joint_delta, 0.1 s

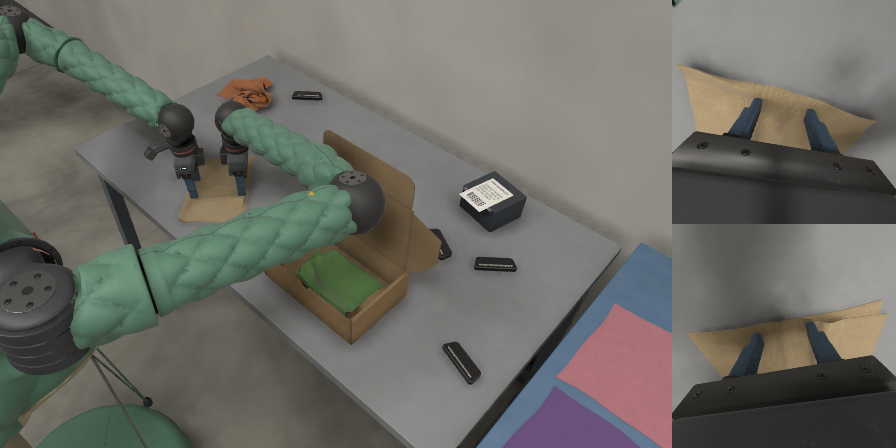R joints 89 20 -101 103 86 -79 -55, 693 93 20, 0 0 -100, -67 -74 0, 60. L joints 94 52 -109 128 80 -74 35, 598 178 19, 4 -3 -100, 67 74 0, 60. Torso joints 618. Base. Camera 25 -889 1052, 51 48 -72, 69 -72 1

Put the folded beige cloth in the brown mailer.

R499500499500499501500500 L499500500499500501500500 B500500500
